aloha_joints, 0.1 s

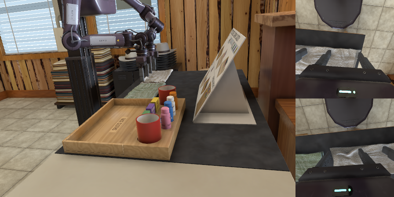R joints -14 9 -35 105 25 -88 12, 321 -79 30, 0 0 -100, 1 100 0, 87. L joints 42 33 -82 100 -74 -42 147, 322 96 30, 0 0 -100, 1 100 0, 88. Torso joints 821. Base. Camera 691 -1311 341, -27 91 -33, 96 25 -9
[0.725, 0.584, -1.434, 1.740, -1.284, -0.736, 2.557, 0.80, -0.241, 0.157, -0.609, 1.834, 0.439, -1.544, 0.201, 0.79, 0.821, 0.000, 0.000, 0.000]

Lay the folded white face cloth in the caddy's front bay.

[0.729, 0.594, -1.427, 1.755, -1.298, -0.730, 2.567, 0.82, -0.242, 0.164, -0.605, 1.850, 0.437, -1.557, 0.197, 0.82, 0.821, 0.000, 0.000, 0.000]
